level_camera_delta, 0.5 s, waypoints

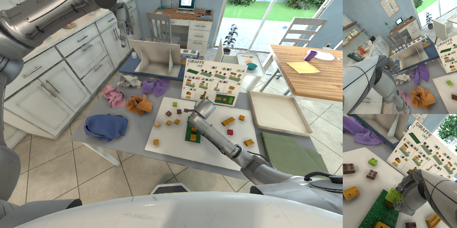R 163 641 463, 0 100 0, 20 0 98, 26, tips 15 30 133, 25 72 135, 6 72 134, -11 46 60. L -180 210 548, 0 100 0, 6 0 -100, 104, tips 9 10 133, 25 -112 135, 6 -113 135, -11 -113 131. Base. Camera 725, 0 81 59, 100 0 0

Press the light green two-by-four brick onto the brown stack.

R502505501500499500485t500529489i498484495m500487495r500500500 L500500500 B500500500
